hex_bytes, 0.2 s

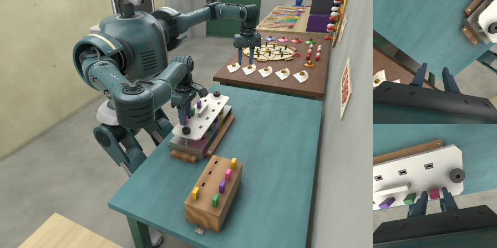R -30 510 779, 0 100 1, -44 1 -90, 36. L 249 433 1118, 0 100 1, -100 0 -4, 38. Base. Camera 627, -3 57 82, 100 5 0

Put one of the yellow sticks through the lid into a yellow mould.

82B818721800800800AB3800800800800800800A6C800800800
